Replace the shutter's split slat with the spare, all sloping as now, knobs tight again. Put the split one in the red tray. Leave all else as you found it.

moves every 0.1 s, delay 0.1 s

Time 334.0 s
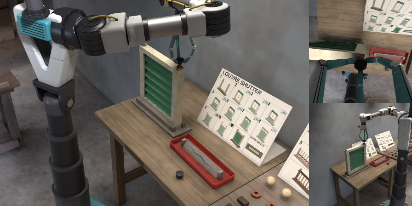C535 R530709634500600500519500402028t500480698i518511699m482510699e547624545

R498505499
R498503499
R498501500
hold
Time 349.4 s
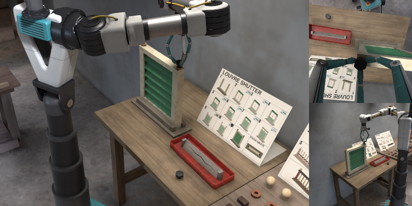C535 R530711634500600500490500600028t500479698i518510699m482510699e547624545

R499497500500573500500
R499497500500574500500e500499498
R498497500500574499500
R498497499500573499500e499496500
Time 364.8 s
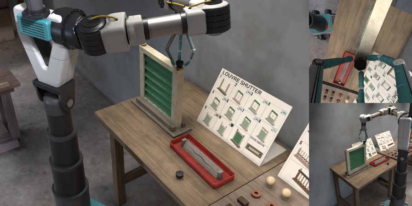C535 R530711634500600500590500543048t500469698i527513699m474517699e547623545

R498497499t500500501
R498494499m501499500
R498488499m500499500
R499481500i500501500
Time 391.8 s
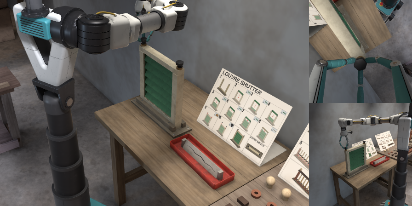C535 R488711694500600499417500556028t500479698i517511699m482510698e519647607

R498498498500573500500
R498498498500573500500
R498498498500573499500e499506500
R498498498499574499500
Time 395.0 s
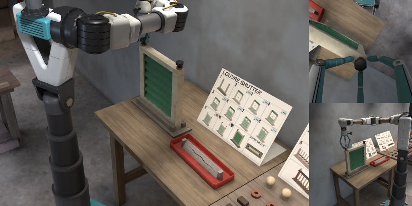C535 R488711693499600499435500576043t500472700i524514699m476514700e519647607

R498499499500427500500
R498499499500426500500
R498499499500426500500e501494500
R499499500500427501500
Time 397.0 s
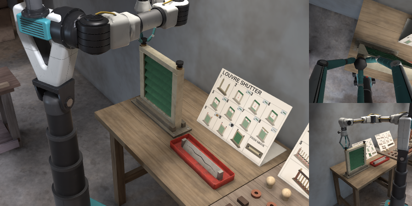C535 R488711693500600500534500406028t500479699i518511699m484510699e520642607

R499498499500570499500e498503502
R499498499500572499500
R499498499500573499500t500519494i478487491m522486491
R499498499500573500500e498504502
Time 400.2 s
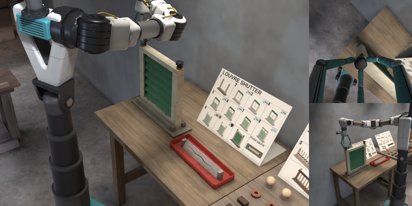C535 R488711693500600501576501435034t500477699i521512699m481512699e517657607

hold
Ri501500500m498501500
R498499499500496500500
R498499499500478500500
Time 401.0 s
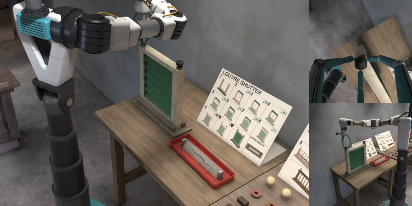C535 R488711693499600500594501467043t500472699i524514699m476514699e517655607

R499499499500432500500e503491499
R499499499500432501500
R498499500500431501500
R498498500500431501500
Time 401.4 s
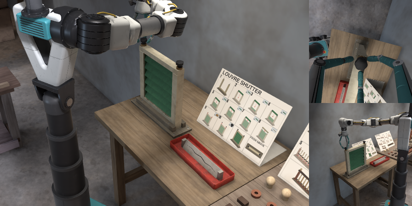C535 R488711693499600500591501542043t500472699i524514699m476514699e518652607

R498499500500432500500e501492500
R498499500501432500500
R499499500501432500500
R499499499500432501500
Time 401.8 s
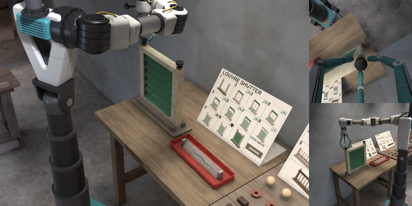C535 R488711693499600499535501594043t500472699i524514699m476514699e518649607

R498498499500432501500e500493502
R498499500500432500500
R498499500500431500500
R498499499500431500500
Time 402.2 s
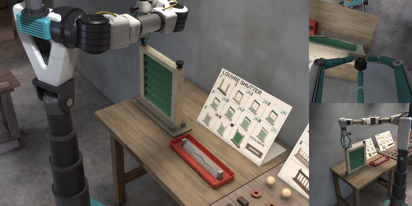C535 R488711693499600499459501591043t500472699i524514699m476514699e519647607

R498498499500431500500e500495501
R498498499500432500500
R498499499500432500500
R498499499500432501500e501494500
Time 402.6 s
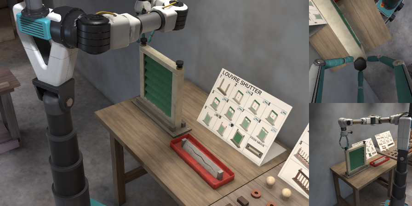C535 R488711693500600499407501536043t500472699i524514699m476514699e519646607

R498499500500432501500
R499498500501432501500
R499499500501432500500t500502500i498499500m502499500
R499499499501431500500t500504500i496498500m504497500
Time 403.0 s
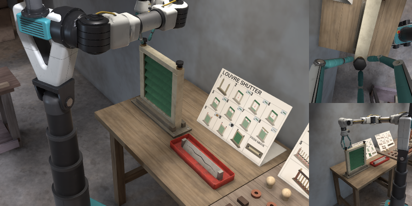C535 R488711693500600499408500461043t500472699i524514699m476514699e519644607

R499499499500435500500e501496499
R498499499500453500500t500504500i496498500m504498500
R498499500500474500500t500504500i496498500m504498500
Rt500504500i497498500
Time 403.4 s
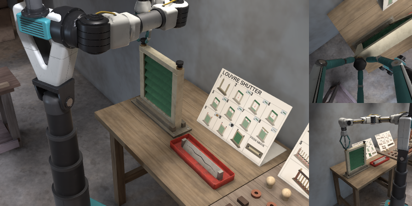C535 R489711693501600500457500410034t500476699i520512699m480512699e519643607

R498499499t500505499i494496498m507496498
Rt500511497i487491495m514492495
Rt500517494i479487491m522488491
R498499499500513500500t500528489i467480484m535480484
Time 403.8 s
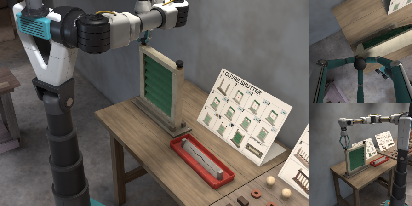C535 R489711693500600500465500406031t500477699i518511699m481511699e519643607

R498498499500535500500t500542481i451471471m550471470
R498498499500555500500t500543479i449470468m551468467e500501500
R498498499500567499500t500545478i446470465m552466465
R498498499500571499500m551464466
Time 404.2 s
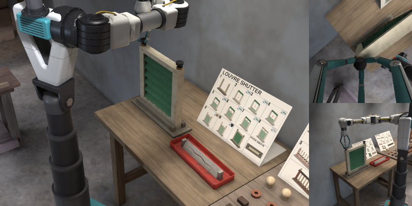C535 R488711693500600500439500421027t500479698i517509698m485512698e519644607

R498497499500573499500t500544479m551464465
R498497499501573499500
R498497499501574499500e499505501
R498497499500574499500m551463465
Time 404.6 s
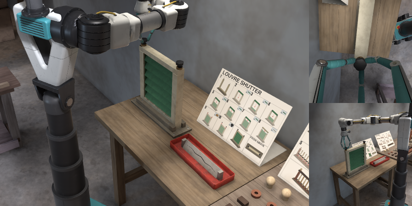C535 R488711693500600499400500491027t500480698i516510698m484512698e519645607

R499497499500573499500
R499497499500573499500e498504501
R499497498500573499500m550462465
R499497498500574499500
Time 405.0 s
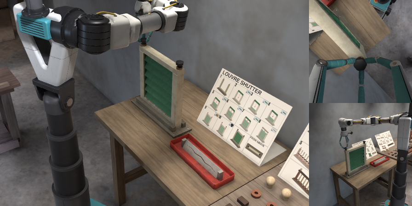C535 R488711694500600500426500567027t500480698i516510698m484512698e519647607

R499497498500574499500e498505501
R498497498500573499500
R498497498500573499500m550461465
R498497498500573499500e498506500
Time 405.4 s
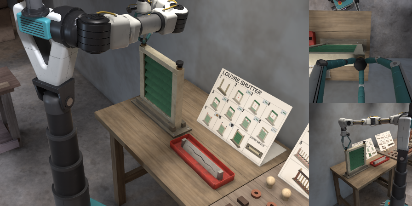C535 R488711694500600500501500600027t500480697i516510698m484513698e518649607

R498497498500574499500m549460465
R498497498500561500500
R498497498500539500500
Ri445471466m548459465
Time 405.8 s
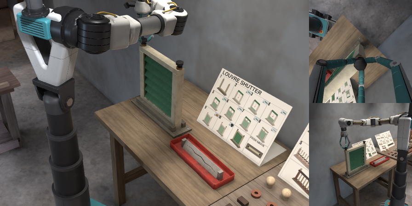C535 R489711694501600500573500569027t500480697i517509698m485513698e518651607

hold
Ri443474465m545457465
hold
R497497498500504500500i443475466m545456465
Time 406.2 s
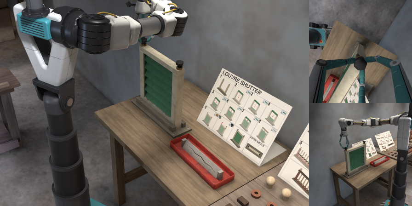C535 R489711694501600500582500557027t500480698i518508698m486513698e518652607

R497497498500524500500
R497497498500542500500i443475466m545455465e498502502
R497497498500540500500
R497497499500525500500
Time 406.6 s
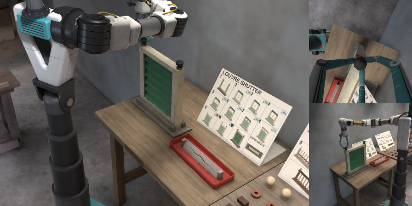C535 R489711693501600500592499539027t500480697i519508698m486512698e518653607

Rt501543480i441478466m544455465
Rt501543480m543454465
Ri439480465m542453464
hold
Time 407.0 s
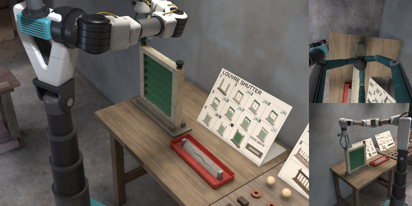C535 R489711693501600500598499519027t500480698i520506698m487513698e518653607

Rt500523492i468487487m527476485
Rt500501500i500500501m501500500
Rt500499500i501500500m499500500
Rt500498500i500501500m498500500
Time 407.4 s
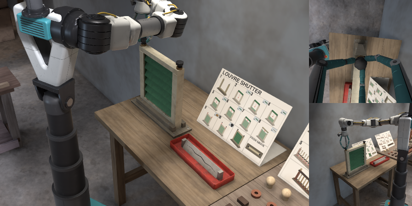C535 R489711693501600500598499519030t500479698i522507699m486515699e518653607

Rt500498500i500500499m498499500
Rt500497500i501501500m499500500
Rt500493501i506505500m490502500
Ri505507500m488502500
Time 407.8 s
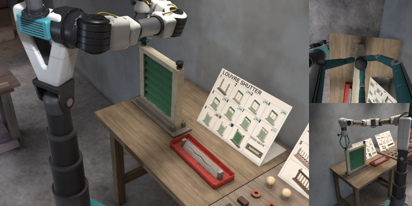C535 R488711693500600500598500518035t500476698i523508699m483515699e517653607

Rt500495501m490501500
Rm497499500
R499497499
R499495499
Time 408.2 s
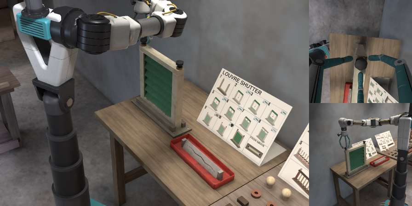C535 R488711693500600500598500518050t500470699i528515699m472516699e517653607

R499489500t500499500
R498482500
R495471498t500493500i505504500m495503500e502481502
R489461493t500488500i510506500m490506500e505465502
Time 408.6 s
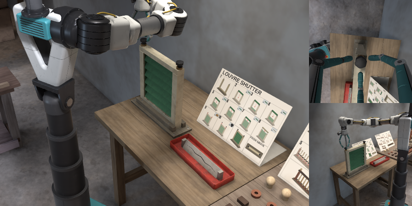C535 R488707693500600500598500518050t500469699i528515699m473516699e517652607

R480459486t500484500i514509500m486508500e508459498
R470465479t500486500i512507500m487507500e508465496
R462476474e506474496
R458483472e506476495
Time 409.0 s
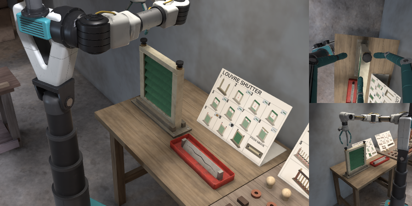C535 R482695689501600500598499518085t500450699i542524699m458524699e520640607

R457486471e503480497
R457487470e501486499
R461489473e499493501
R468492478e500496502
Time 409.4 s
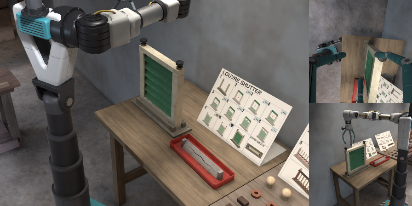C535 R468691680501600501598499518089t500449699i544525699m456525699e521633606

R479494486
R488496493
hold
hold
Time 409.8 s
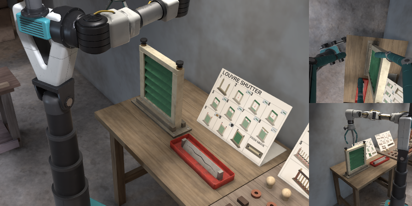C535 R462689675501600500598499518089t500449699i544525699m456525699e520632606

hold
R499499499
hold
hold
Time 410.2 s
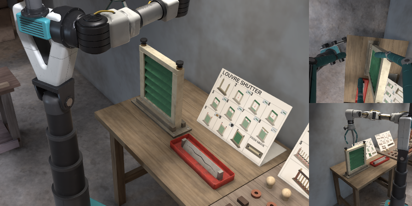C535 R462689675500600500598500518089t500449699i544525699m456525699e520632606

hold
hold
hold
hold
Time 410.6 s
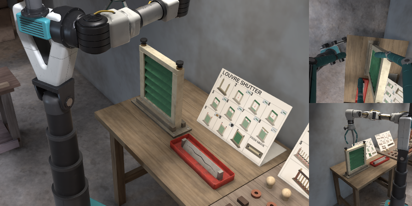C535 R462689675500600500598500518089t500449699i544525699m456525699e520632606

done
